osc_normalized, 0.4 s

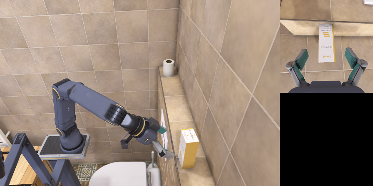R 597 -255 127, 70 9 -71, -13 99 0, 96. Camera 525 -668 657, -3 80 -60, 100 0 -5

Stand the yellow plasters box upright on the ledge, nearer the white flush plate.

[0.064, 0.008, -0.015, 0.009, -0.044, -0.006, -0.67]
